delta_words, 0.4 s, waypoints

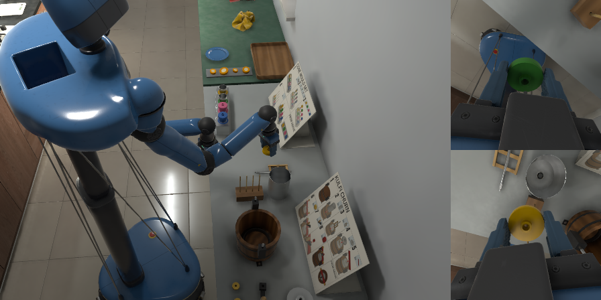R 191 1293 1149, 10 99 6, 54 0 -84, 52. L -77 1383 1160, 0 100 0, 55 0 -84, 51. Base. Camera 1587, 0 75 66, 100 0 0

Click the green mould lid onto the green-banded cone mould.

R right 1 close 14 L right 1 close 13 B552619473
